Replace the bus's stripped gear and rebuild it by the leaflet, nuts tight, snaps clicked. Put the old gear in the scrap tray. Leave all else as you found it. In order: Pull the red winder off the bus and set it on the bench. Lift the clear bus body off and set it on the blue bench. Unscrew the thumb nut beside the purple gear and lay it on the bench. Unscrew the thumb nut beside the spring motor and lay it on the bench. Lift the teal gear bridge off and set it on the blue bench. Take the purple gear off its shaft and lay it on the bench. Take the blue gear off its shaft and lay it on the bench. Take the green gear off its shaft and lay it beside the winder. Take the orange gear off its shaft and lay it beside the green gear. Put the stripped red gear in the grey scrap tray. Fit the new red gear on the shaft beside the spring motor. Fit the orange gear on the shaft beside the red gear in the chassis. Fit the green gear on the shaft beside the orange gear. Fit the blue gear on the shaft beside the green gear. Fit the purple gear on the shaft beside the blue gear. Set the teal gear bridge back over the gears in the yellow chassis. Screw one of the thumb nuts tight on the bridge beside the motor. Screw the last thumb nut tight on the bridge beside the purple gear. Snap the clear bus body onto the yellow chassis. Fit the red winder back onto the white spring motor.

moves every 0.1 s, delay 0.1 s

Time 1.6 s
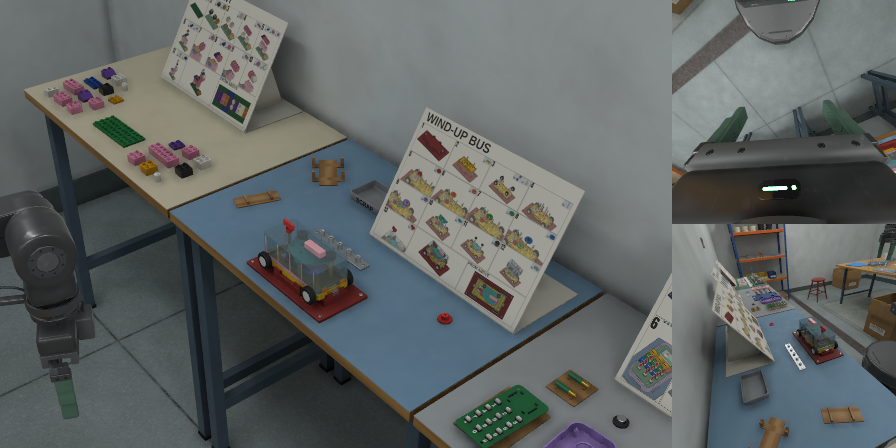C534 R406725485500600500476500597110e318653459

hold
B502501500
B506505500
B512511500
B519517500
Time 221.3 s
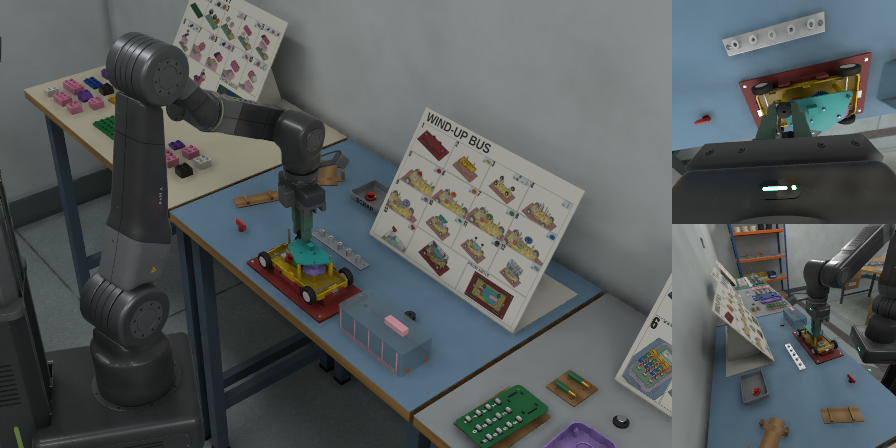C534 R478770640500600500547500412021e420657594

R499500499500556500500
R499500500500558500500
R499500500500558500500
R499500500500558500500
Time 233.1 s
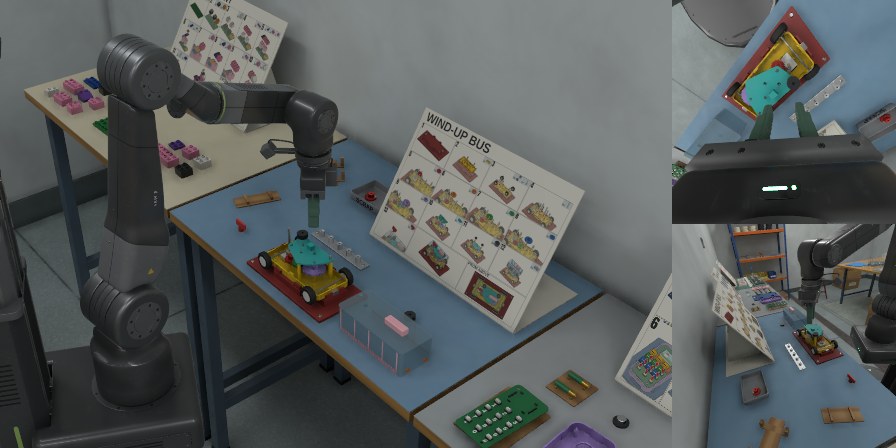C534 R486757634500600500494500600033e418655588

R545500463500454499500
R546500462500452499500
R547500462500452499500
R547500463499452499500
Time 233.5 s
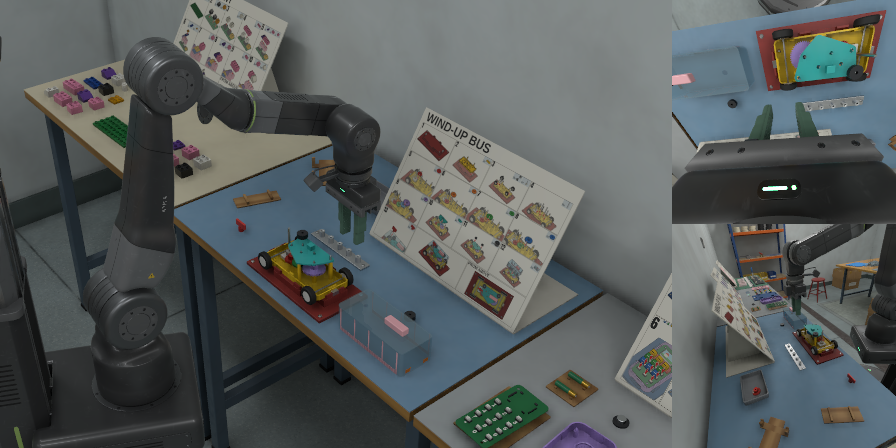C534 R506757618500600501433499574033e427657588

R545501464499453499500
R543504466499456499500
R537516470500462499500
R529530476500470499500
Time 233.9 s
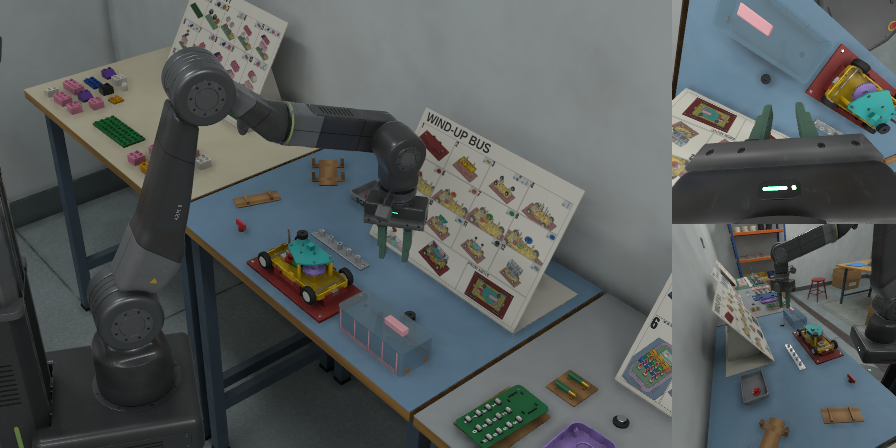C534 R525759604500600501401500517033e441661588

R517542486500482499500
R507546495499492499500
R500538499
R499525500
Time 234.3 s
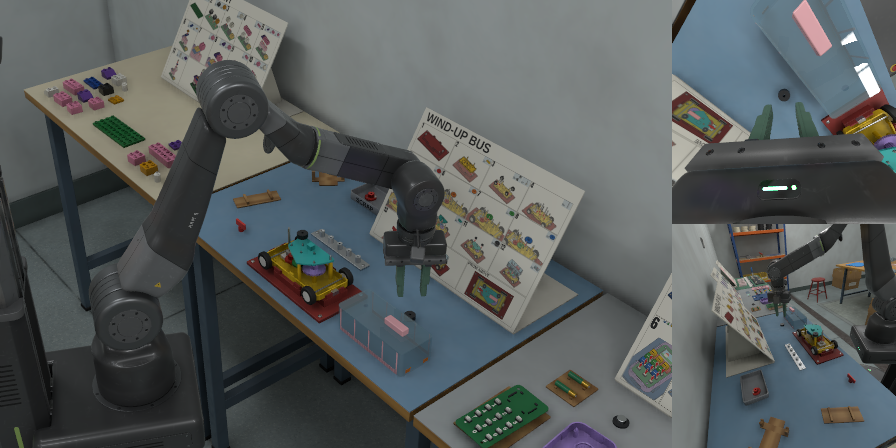C534 R532777599500600500400500494033e453667589

R499512500
hold
hold
hold
hold
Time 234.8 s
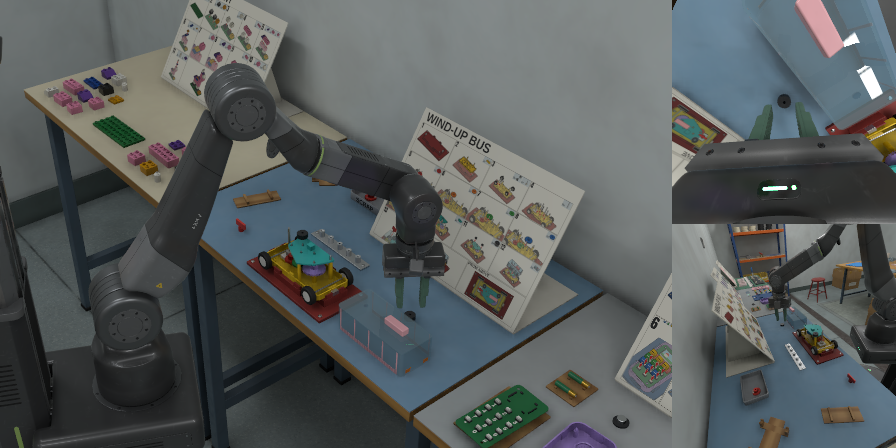C534 R532781599500600500400500494033e456669590

R499508500
R499517500
R499518499
R500513499
R499507500
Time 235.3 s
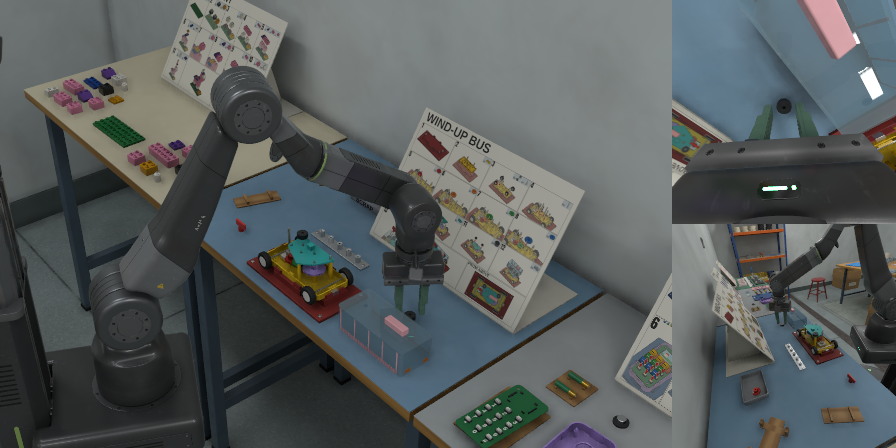C534 R532787599500600500400500494033e459671591

R499504500
hold
hold
R499499500500500500468
